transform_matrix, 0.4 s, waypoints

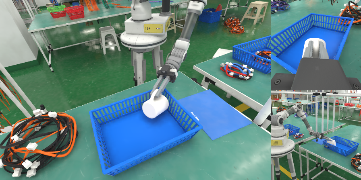R 568 224 114, 92 -25 -30, -31 -94 -16, 14. Camera 1003 325 510, -71 -31 -64, -33 94 -8
matrix: 0.240 -0.311 0.919 0.568 -0.243 -0.936 -0.254 0.224 0.940 -0.162 -0.300 0.114; gripper: 0.014

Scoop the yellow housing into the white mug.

matrix: 0.460 -0.251 0.852 0.584 -0.256 -0.956 -0.144 0.219 0.851 -0.151 -0.504 0.107; gripper: 0.000
